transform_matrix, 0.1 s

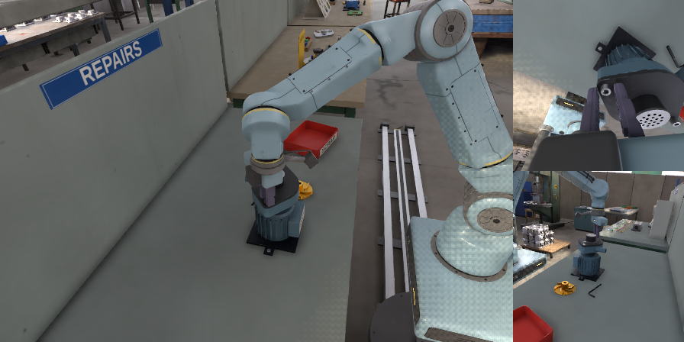R 534 145 184, 0 1 -100, 68 -74 -1, 20. Camera 388 629 648, 26 -75 -61, -96 -29 -6
matrix: 0.738 0.675 -0.001 0.534 0.675 -0.738 0.010 0.145 0.006 -0.008 -1.000 0.184; gripper: 0.020

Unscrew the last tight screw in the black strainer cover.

matrix: 0.966 0.258 0.004 0.538 0.258 -0.966 0.010 0.148 0.006 -0.008 -1.000 0.184
